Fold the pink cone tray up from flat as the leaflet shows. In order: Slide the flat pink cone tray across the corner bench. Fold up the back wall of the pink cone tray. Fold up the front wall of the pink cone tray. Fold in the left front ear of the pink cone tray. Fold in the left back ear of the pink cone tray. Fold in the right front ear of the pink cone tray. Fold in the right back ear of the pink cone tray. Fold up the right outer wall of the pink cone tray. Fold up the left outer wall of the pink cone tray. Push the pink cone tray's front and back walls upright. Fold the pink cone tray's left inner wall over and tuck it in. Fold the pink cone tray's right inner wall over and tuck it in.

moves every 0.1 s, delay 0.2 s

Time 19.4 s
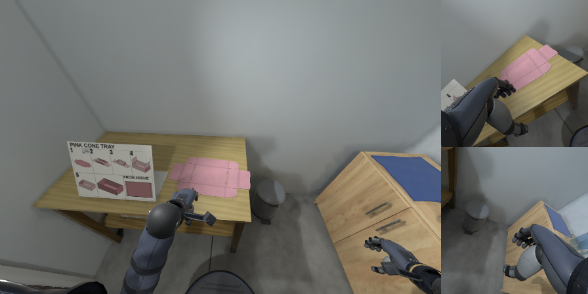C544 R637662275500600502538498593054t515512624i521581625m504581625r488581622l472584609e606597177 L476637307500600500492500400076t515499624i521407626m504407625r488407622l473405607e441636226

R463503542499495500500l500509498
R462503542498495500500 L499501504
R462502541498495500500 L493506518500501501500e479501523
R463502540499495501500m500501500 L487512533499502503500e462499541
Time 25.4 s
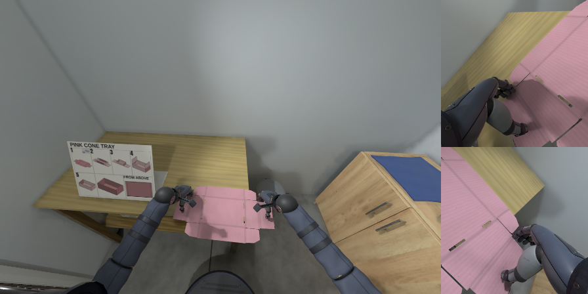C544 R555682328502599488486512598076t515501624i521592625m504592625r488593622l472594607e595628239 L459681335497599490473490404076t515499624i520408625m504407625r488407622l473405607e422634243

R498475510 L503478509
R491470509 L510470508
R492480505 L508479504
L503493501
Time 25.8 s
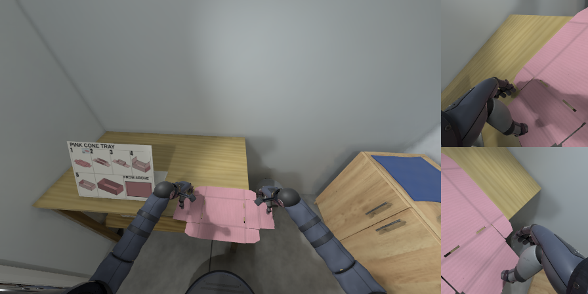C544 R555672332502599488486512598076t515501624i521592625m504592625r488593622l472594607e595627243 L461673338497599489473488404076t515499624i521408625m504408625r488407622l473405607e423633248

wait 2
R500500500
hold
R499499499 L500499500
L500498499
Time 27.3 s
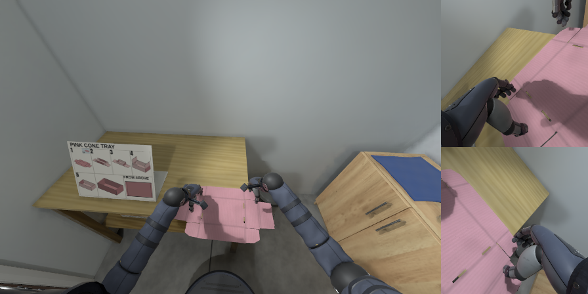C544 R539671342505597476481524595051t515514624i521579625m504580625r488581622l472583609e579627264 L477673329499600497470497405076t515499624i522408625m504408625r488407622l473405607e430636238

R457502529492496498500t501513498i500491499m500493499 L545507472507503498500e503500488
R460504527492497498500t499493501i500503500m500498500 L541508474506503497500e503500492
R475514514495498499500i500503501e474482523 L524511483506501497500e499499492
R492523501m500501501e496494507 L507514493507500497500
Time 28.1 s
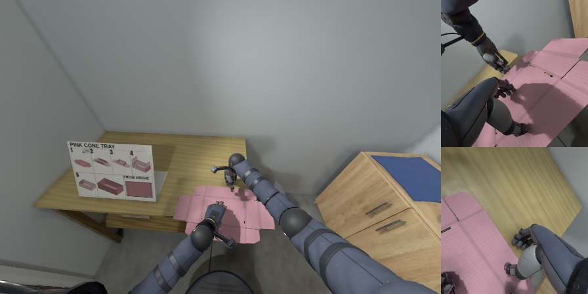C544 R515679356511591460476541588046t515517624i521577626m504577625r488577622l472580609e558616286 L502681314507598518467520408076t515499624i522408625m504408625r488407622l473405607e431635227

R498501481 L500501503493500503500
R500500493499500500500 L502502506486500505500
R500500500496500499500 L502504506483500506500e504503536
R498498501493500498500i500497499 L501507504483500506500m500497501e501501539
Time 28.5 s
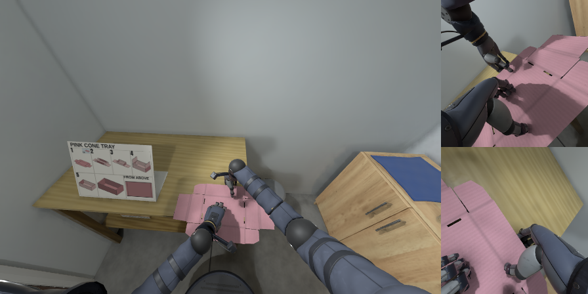C544 R515679348511592461476540588047t515516624i521579626m504577625r488577622l472580609e562620281 L502682315505599514466515407076t515499624i522408625m504409625r488407622l473405607e432636233

R498491499493497498500 L500508502486500505500e502500528
R499483496495494499500i500495499 L499510500490501504500i499499500m501494501
R499479492499492500500
R500482487501491501500i501494500 L499510497496500502500m501493501
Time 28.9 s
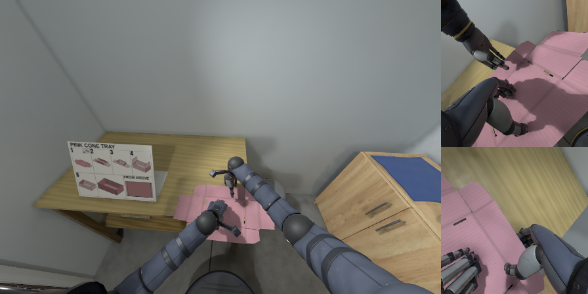C544 R515677347514587453475549584047t515516624i521580625m504577625r488577622l472580609e560617284 L503682316499600496466496406074t515499624i521408625m504411624r488407622l473405607e433636244

R500487484503491502500 Lm501493501
R499490481504491502500i501491500 Lm501493502
R499495479503490502500i501490499 L498510498m501492502
R499499479503490502500i501489499 Li500499500
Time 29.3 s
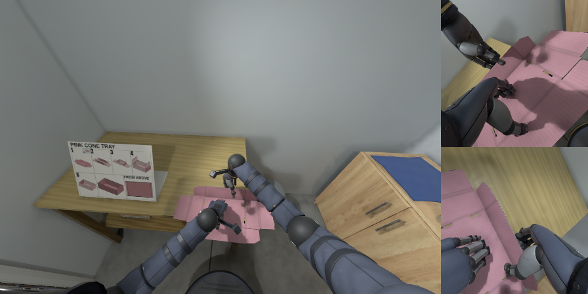C544 R515670341519589458464546581049t515516624i521582626m504577625r488577622l472580609e566621279 L503681316499600495466495406075t515499624i521408625m504410624r488407622l473405607e433636244

R499503480503492503500i500488499 Lm501491502
R500506482503493503500
R501506489i500489499 Li500499501
R501503497500498501500 Lm501490502
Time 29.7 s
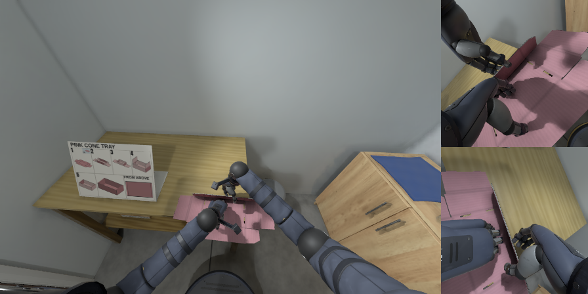C544 R515670333521592466452540578047t515516624i521579626m504577625r488577622l472580609e571625272 L502681316498600495466495406075t515499624i521408625m504409625r488407622l473405607e433636244

R502496504501494501500
R504486509503488503500 Li500499500
R505475509504485504500i501494499 Lm500489501
R504471506504486504500i501497499 L499511499
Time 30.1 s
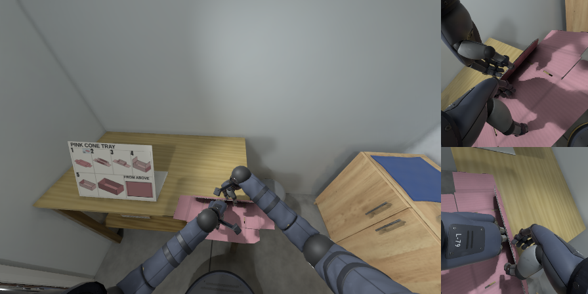C544 R515668333522594472445535575044t515516624i521573625m504577625r488577622l472580609e574624273 L503681316498600495466495406076t515499624i521407626m504409625r488407622l473405607e433636244

R503481503502491503500i500504500 Li500499499
R501494502i500508501
Lm501489501
hold
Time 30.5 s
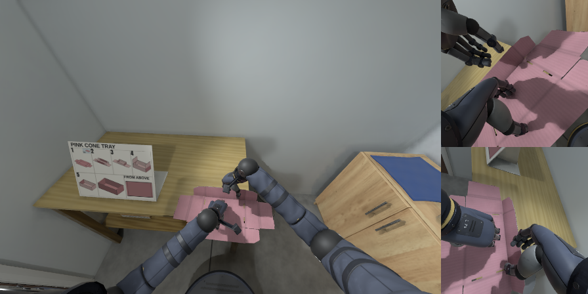C544 R516658335521596480431529566043t515516624i521571625m504577625r488577622l472580609e578622275 L502681317498600496466495406076t515499624i521407625m504408625r488407622l473405607e433636244

Li500501500m500488502
Lm500488502
R501502503
R501502504 Lm500487502
hold
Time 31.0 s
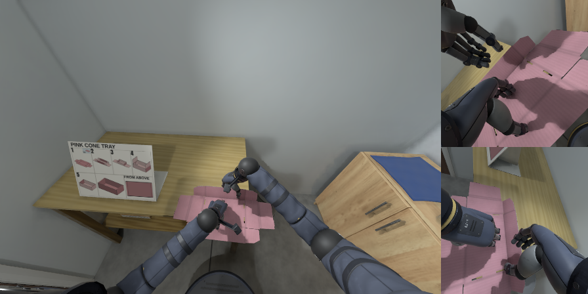C544 R516659335521596480431529566046t515516624i521576625m504577625r488577622l472580609e578622275 L502681317498600495466495406076t515499624i521407625m504408625r488407622l473405607e433636244

hold
hold
R500503496501494503500t500494500i500507500m500507500r500507500l500506500 L485499497498501500500m500486501
R499504490503487506500t500485500i500516500m500515500r500515500l501510499 L472488493501501499500
R497505488504484507500l501509499 L470483485507502496500m500496500
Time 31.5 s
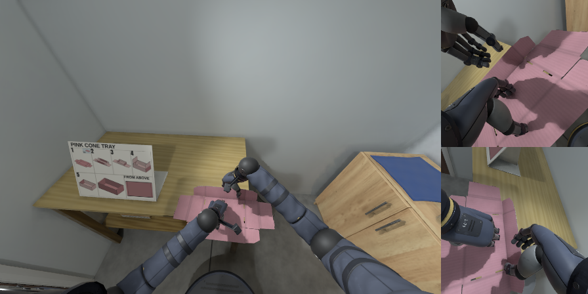C544 R516659336520596481430528566046t515516624i521577625m504577625r488578622l472580609e579622274 L502681316498600495466495406077t515499624i521407625m504406626r488407622l473405607e431636243

R496506487504484507500l501505499 L475485472513503493500m500509499
R496508488504485507500l500503499 L482494462516503493500m500511499
R497511491503485507500l499503499 L489502457516503493500m500509499
R498513495503485507500 L494507456516504492500
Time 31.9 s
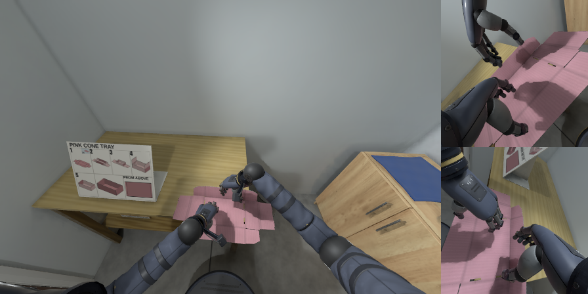C544 R515661330514599490414517548075t515502624i521592625m504592625r488592622l473591608e584623268 L490675307505599510463511408080t515499624i521407625m504401626r488407622l473405607e415630225

R499514498503485507500l500501500 L497509458516504492500
R498512498503487506500l500501500 L499511464514503493500
R498510498503490505500 L501513471512502494500
R499509499502492504500 L502516475511503495500
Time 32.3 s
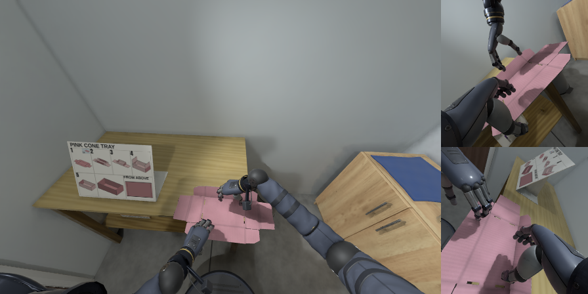C544 R513667328505600497404506527076t515501624i521592625m504592625r488592622l472594608e587623266 L488678290517593532461537415077t515499624i521407625m504407625r488407622l473405607e416619196

R499510500501495503500 L505524479510503496500e588484460
R498510501 L508531484511503495500e575496488
R497512501 L511534491513503494500e546510511
R496513501 L512537495515503492500e520522527
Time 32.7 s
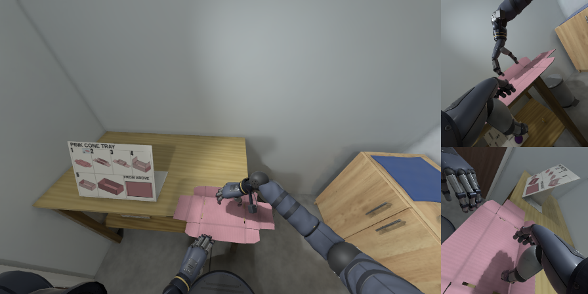C544 R512671328500600500402500518076t515501624i521592625m504592625r488592622l472594607e586624266 L489686281526585546461553425077t515499624i521407625m504407625r488407622l473405607e449613181

R496511500 L509533497514502493500e504525531
R498506500 L504518499507501497500
hold
hold
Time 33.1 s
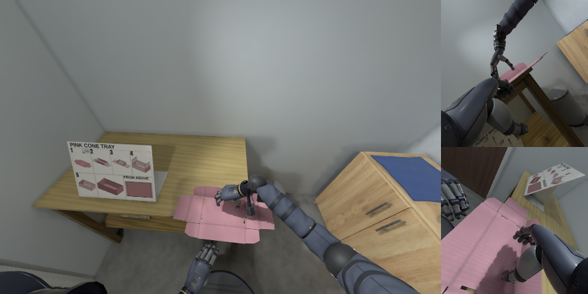C544 R511676328500600500402500518076t515501624i521592625m504592625r488592622l472594607e585625265 L494700279535571562465571439077t515499624i521407625m504407625r488407622l473405607e454622190

hold
hold
hold
R499499499
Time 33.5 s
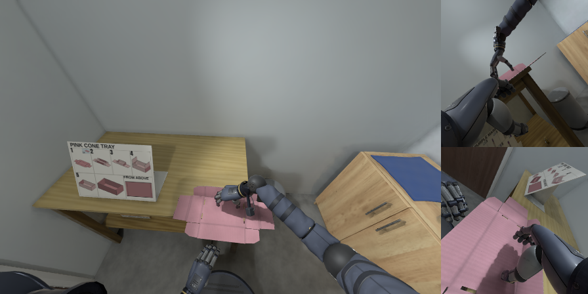C544 R511676328500600500402500518076t515501624i521592625m504592625r488592622l472594607e584625265 L494700279535571561465571439077t515499624i521407625m504407625r488407622l473405607e453622190

R499499498
hold
hold
R499511499 L499506513e492509512
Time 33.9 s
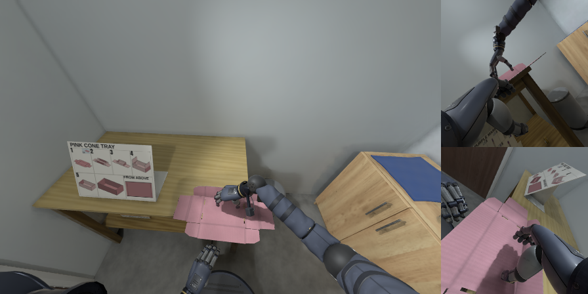C544 R511676328500600500402500518076t515501624i521592625m504592625r488592622l472594607e584625265 L494700279535571561465571439077t515499624i521407625m504407625r488407622l473405607e454622190

R497521499 L498510525e484516521
R497520500 L498501521e483510514
R499514500 L499489510e485501500
R501509499 L501482503e486496493
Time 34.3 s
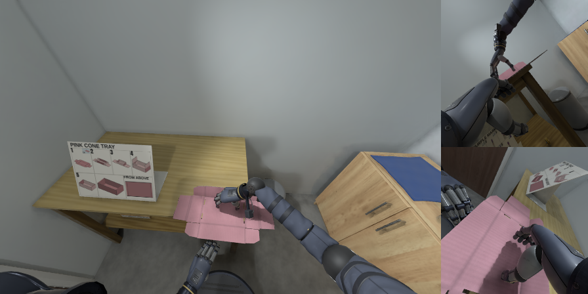C544 R510681327500600500402500518076t515501624i521592625m504592625r488592622l472594607e582626264 L494703285535571561465571439077t515499624i521407625m504407625r488407622l473405607e448625196

R502510498 L501478501e489494490
Rm500502501 L501476502e492492488
Rt501502501m500503501 L501476504r500496499e493492489
L501476506499501501500e492493490
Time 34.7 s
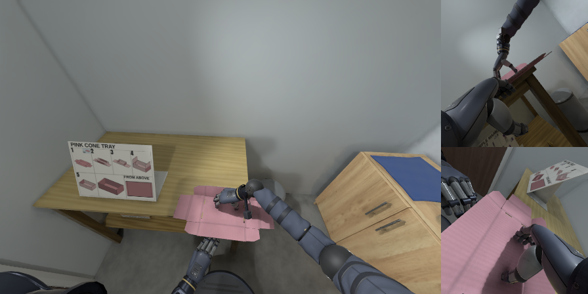C544 R509682329499600501402499518076t514500624i521592625m504590625r488592622l472594607e582626266 L494695287535571561465570438076t515499624i521407625m504408625r488410622l473405607e443623192

Rt501502501m500504501 L500476509497501502500m499498500r499494499e489494492
Rt501503500m500505501 L500477513493500504500e482497497
L501478517490500506500m500499500r499493499
R502511498t502503500 L502480520488500507500l499498499
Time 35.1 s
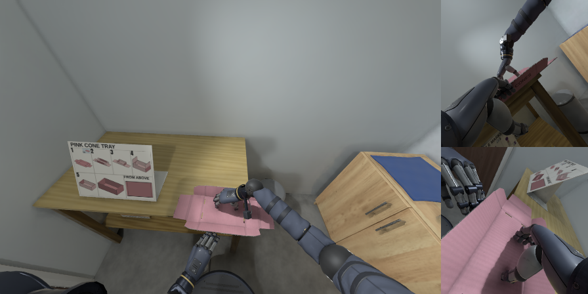C544 R509682329500600501402500518076t514500625i521592625m504590625r488592622l472594607e582626266 L494685289534574558463567436077t515499624i521407625m504407625r488409622l473407608e438620189

Rm501505501 L502483523487500508500m500501500
L501487524486500508500l499496499
Rm501506501 L501492525486500508500r499494500l499497499
Rt502503501i499500500 L501498524487500508500
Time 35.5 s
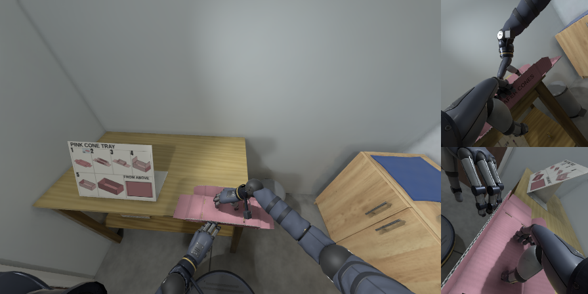C544 R509682329500600501402499518076t515501624i521592625m504591625r488592622l472594607e582626266 L494677297525587543456550425077t515499624i521407625m504407625r488409621l473408608e424624201

L501501521489500507500r499493500
Rm500507502 L500502514493501505500
L499501505
L498496490500500500500
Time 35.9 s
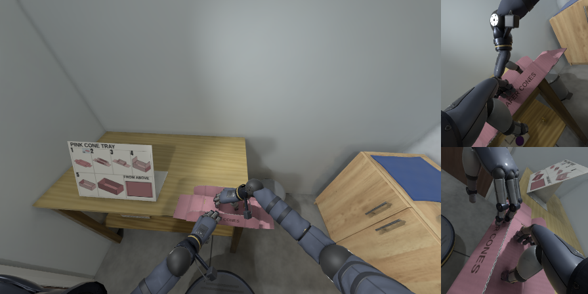C544 R510682329500600501402500518076t515501624i521592625m504591625r488592622l472594607e582626265 L495675304516595527452531418077t515499624i521407625m504408625r488408621l472405607e419629216

Rm500508501 L497490478501500499500r499495500
Rt501504500 L497482476502500499500r499496500
Rm499508501 L494477481503499499500r499497500
R501510498 L476481492502497499500r500502500
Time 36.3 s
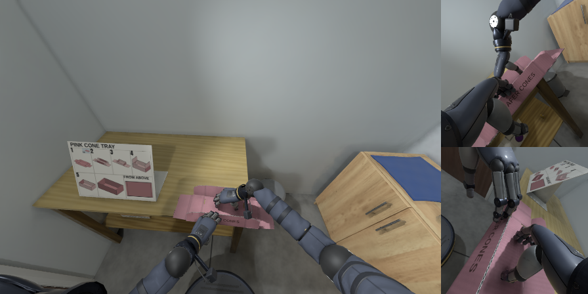C544 R510682329499600501402499518076t515501625i521592625m504591625r488592622l472594607e582626265 L494672298516595527452532418077t515499624i521407625m504408625r487404622l472405607e417626208

R501509498m499508501 L456488504501494499500r501505500
Rt502503501 L448496513500493500500
L452503519499493500500
L468516529500492500500
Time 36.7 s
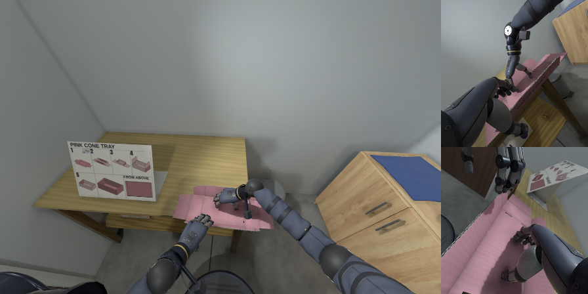C544 R510682329499600501402499518075t515502624i521592625m504592625r488592622l472594607e582626265 L481664296516594531458535416077t515499624i521407625m504408625r487405622l472405607e407618202

Rm500508501 L483527535500492500500
Rt502503500 L494520524
L499507509
hold
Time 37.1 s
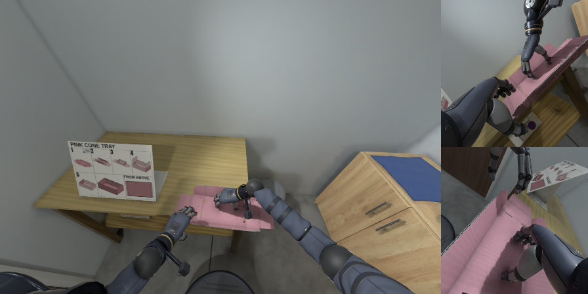C544 R510682329499600501402499518076t515502625i521592625m504592626r488592622l472594607e582626265 L468671308513594532467534412077t515499624i521407625m504408625r487406622l472405607e408621208

hold
Rm499507500 L501507517e499507518
Rt502502501 L503512534500501501500
L504509539
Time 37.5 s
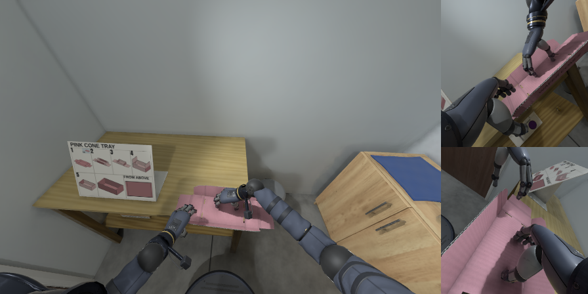C544 R510682329499600501402499518076t515502624i521592625m504593626r488592622l472594607e582626265 L469672309512594532467535412077t515499624i521407625m504408625r488406622l472405607e408622211

L506503535
L512499529500499499500
Rt501503500i500498500m500501500 L519497524500498500500
Rt500508500i500495500m500498500 L524497516499496500500t500498501
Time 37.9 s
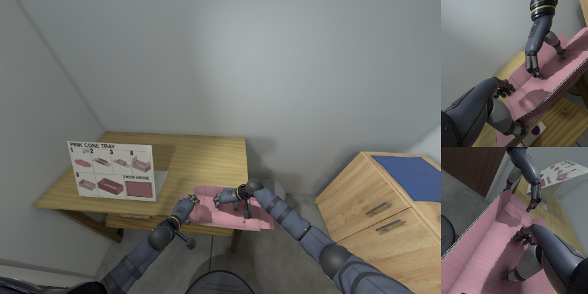C544 R510682328500600501402499518077t515501625i521592625m504594625r488592622l472594607e582626265 L471675324512594532466534412078t515500624i521407625m504408625r488406622l472405607e410628225

Rt501513500i500493500m500496500 L527497508498493500500
Rt501513501i500495501 L527499498496491501500t501498501
Rt500510501i500498501 L524500489494489502500t501498500e537508492
Rt501507501 L518502480492489502500t502498500e523503492
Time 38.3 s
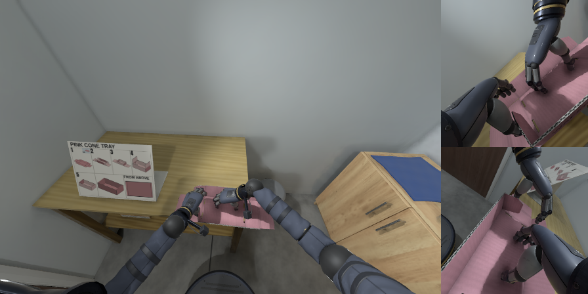C544 R510682328500600501402500518076t515501624i520589625m504593625r488592622l472594607e582626265 L482674330509595531473532409077t514500625i521407625m504408625r488406622l472405607e426634227

Rt501504500i501500500m500499500 L509502479493491502500e508500495
Rt501503500 L490498499498500501500t502501500e484498507
Rt500502500 L473492522502509499500t502502500
Ri500501500 L470489526501511499500t501502500
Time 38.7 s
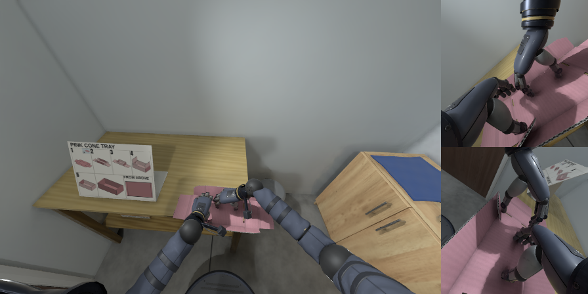C544 R509682329500600501402499518074t515502624i520590626m504592625r488592622l472594607e582626265 L487674322503597522485523404074t515496625i521407625m504408625r488406622l472405607e428635226

Rt501501500 L474488519497509501500t499502500
Rm500501501 L477488514495507502500
L478488515494507502500
L478489527490505503500
